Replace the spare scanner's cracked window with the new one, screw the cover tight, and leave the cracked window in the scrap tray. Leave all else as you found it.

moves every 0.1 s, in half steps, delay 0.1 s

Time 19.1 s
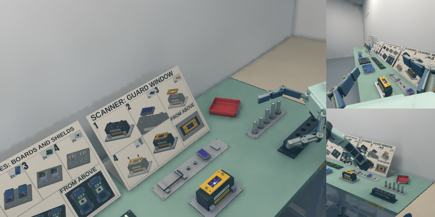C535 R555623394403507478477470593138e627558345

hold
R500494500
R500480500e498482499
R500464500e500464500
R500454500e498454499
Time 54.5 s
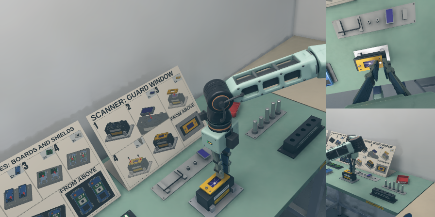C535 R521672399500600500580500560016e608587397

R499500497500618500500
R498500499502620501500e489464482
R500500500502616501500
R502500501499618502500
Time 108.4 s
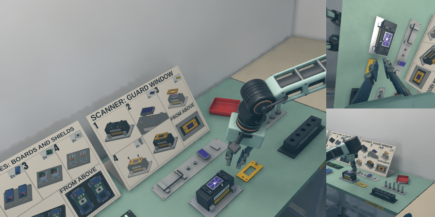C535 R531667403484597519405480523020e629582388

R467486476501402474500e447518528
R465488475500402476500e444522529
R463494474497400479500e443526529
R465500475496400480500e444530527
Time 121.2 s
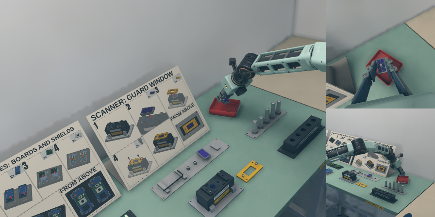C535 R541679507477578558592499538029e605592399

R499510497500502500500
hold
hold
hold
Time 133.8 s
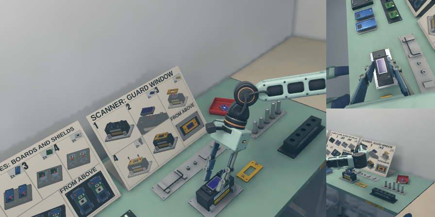C535 R514675393459584466436500577044e628608398

R502476501501504498540
R512466508503520493540
R526460516503540488540
R549466532504562486540
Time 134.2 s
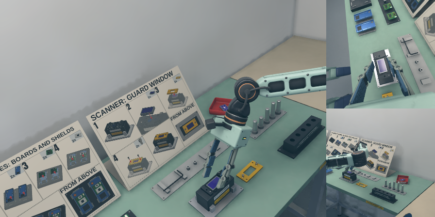C535 R515670394459586469441501581053e629603396

R571480546505578485540
R581500553505584489530
R579518552506586496500
R578538551506586501500
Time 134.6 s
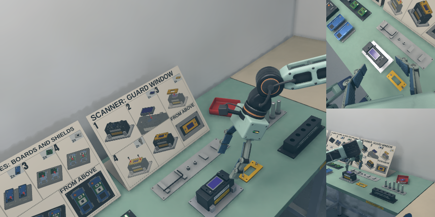C535 R528666403458591496492501600108e640582382

R568548545506582505500
R547546531506564507500
R526538516506544507500
R517536510506536507500e443458489
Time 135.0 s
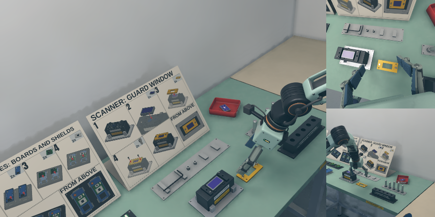C535 R543675412461589524548498588109e636563367

R515532507503534508500e491506515
R514532509503534508500
R508532510505532509500
R501526507505524509500
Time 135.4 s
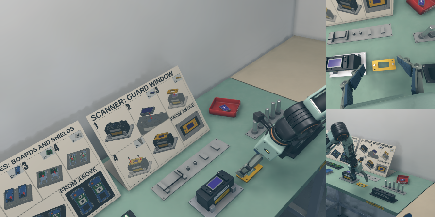C535 R546682414464586536569499572109e633562369

R500512504504514506500
hold
R500500500
hold
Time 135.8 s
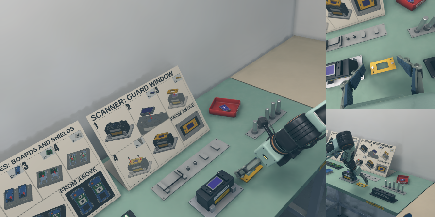C535 R546686415465584542577500564109e638572375

R500504500
R502510501
R501516503499498497500
R499520502
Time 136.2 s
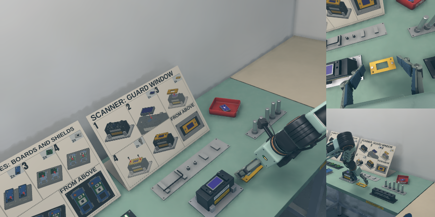C535 R547687415465584542577500564109e639573376

R497520501500500500500
R500516500
R502510501
hold
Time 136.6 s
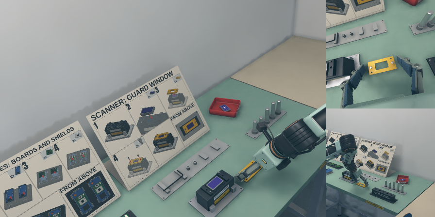C535 R546691415465584542577500564109e639577379

R500502500500500500460
R500500500500500500460
R500500500500500500460
R500500500500500500460
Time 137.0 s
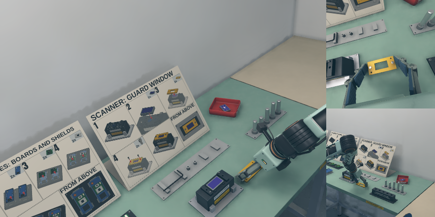C535 R547692415465584542577500564092e639577379

R500500500500500500490
R500500500500500500490
R500500500500500500490
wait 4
R500484500
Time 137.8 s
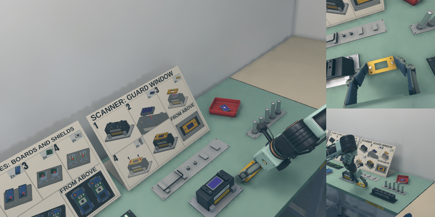C535 R547692415465584542577500564091e639577379

R498468499
R497452497
R494442493e481436451
R481428484e468424441
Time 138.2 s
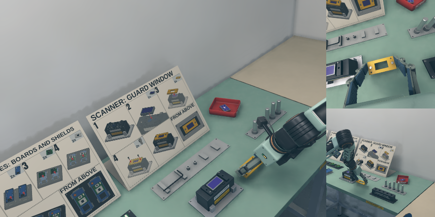C535 R546684415465584542577500564091e637570375

R463420474e453418434
R444428463e443430447
R432446453e444454469
R421464446e441474495
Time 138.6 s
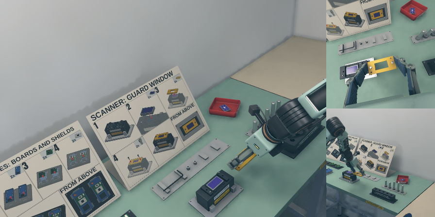C535 R537668409465584542577500564091e628554362

R418484444e436488514
R417504446e428502533
R424518449e427512543
R448526465e442520544
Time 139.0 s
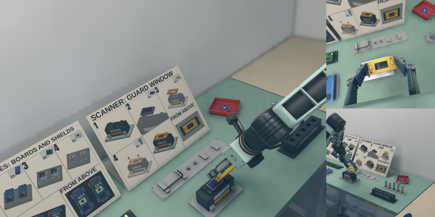C535 R519666397466584542577499564091e613550364

R474526481
R492518494
R499508497
hold
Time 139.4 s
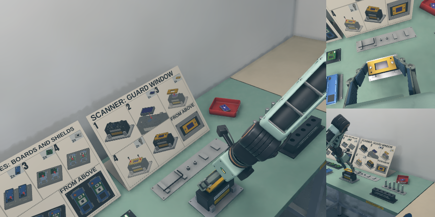C535 R514670393465584542577500564091e604554371

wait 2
R501502503
R501504503
R501506503
R501508503
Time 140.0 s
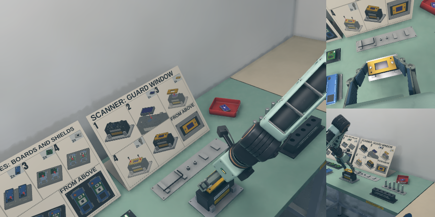C535 R514671393465584542577500564091e604554372

R500510500
R500510500
R500510500
R500508500498500499500
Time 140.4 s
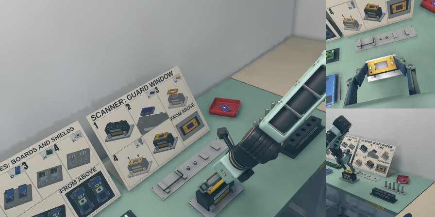C535 R514673393465584542577500564091e604556374

R500506500
R500500500500500500500
hold
hold
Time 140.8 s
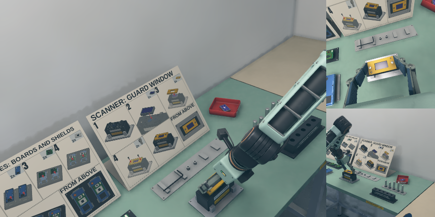C535 R514674393466584541577500564091e603556374

hold
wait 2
R500500500500500500518
hold
hold
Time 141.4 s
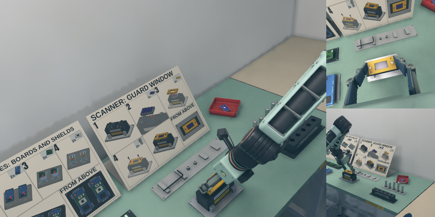C535 R514674393466584541577500564094e603556374

hold
hold
hold
R500492500
R500468500
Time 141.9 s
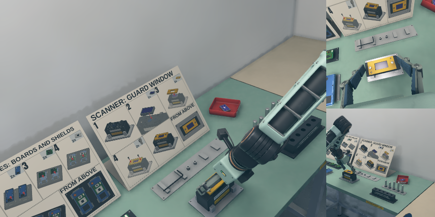C535 R514674393466584541577500564109e603556374

R501454498502494496460
R501466498508474484460e508474464
R500486500512452470460e502490486
R497494501515434463460
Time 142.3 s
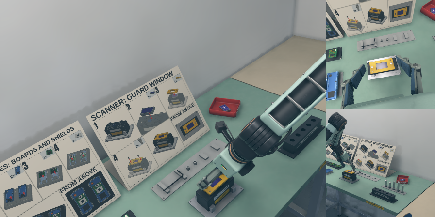C535 R514666393466585541571494570102e605550366

R496494498518420457460e503508512
R495492496518412456460
R493494497518408456460e506530538
R492496494518402457473e505538546
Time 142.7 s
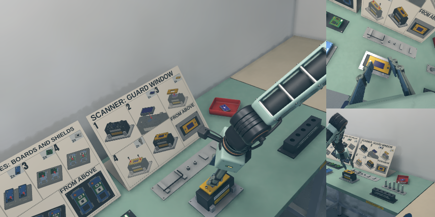C535 R514665393472590534517470594047e606552368

R490500493515402458500e500540547
R492500494514400460500e497542545
R491500496511400463500e493542543
R491500496509400467500e491542542
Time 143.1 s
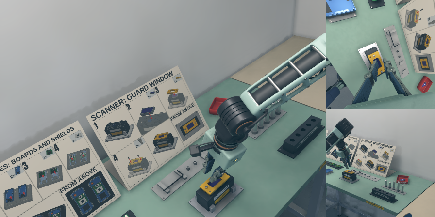C535 R512664391478594526442466574020e606560378

R490502493508400468500e488544541
R490502493507400470500e484546539
R492502494505398471500
R491504496503398475500
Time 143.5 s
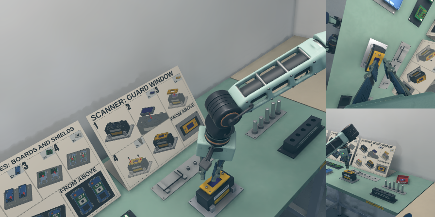C535 R510665390485597517402483510020e603570387

R491504496500396476500
R492504494499396478500e477550531
R492504494498396481500
R494506495494396484500
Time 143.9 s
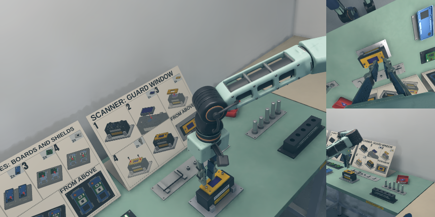C535 R508665389493599509422499438020e599580394

R495508496493404486500
R496508498495426491500
R498504499496452494500
R500502500499478497500
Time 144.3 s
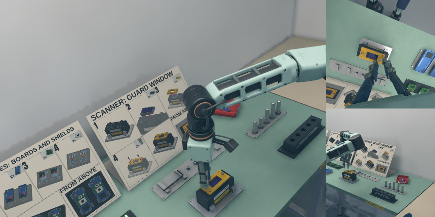C535 R507667388499600501479500402020e595589398

R500500500500494500500
hold
R500500500500500500500
hold
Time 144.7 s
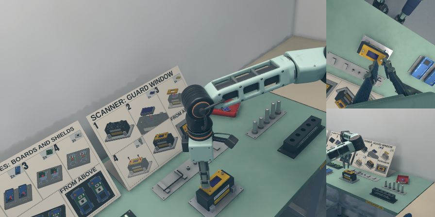C535 R507667388500600500489500401020e594590399

R501508498
R502514496
R501518498
R500518500
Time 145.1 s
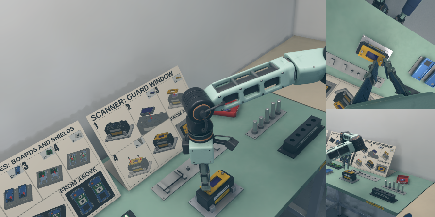C535 R507669387500600500489500401020e594590399

R500516500
R501510498
R501506498
R500502500500500500480e501506503
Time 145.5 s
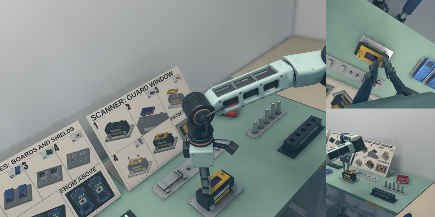C535 R507672387500600500489500401020e594591399

Re501508503
hold
hold
hold
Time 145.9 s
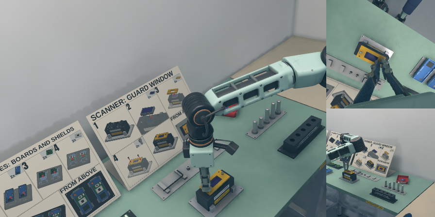C535 R507672387500600500489500401008e594592400

hold
R500500500500508500500
R500500500500548500500
R500500500500592500500
